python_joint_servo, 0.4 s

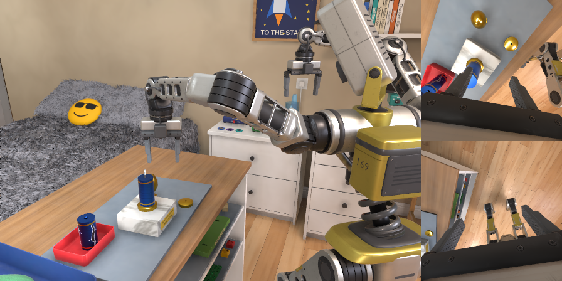R joints 131 4 -99 72 -49 98 -113, 402 29 326, 0 0 -100, 0 -100 0, 110. L joints 46 135 -56 104 119 -83 146, 169 576 200, 0 0 -100, -17 -99 0, 71. Torso joints 314. Base. Camera -721 622 568, 92 -20 -34, -21 -98 0
right.servo_j([2.291, 0.075, -1.735, 1.250, -0.859, 1.709, -1.977])
right.gripper.move(0.110)
left.servo_j([0.803, 2.363, -0.980, 1.817, 2.071, -1.445, 2.555])
left.gripper.move(0.071)
torso.move(0.314)
base.move(0.000, 0.000, 0.000)

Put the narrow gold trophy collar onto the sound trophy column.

left.servo_j([0.768, 2.282, -1.091, 2.007, 1.962, -1.217, 2.752])
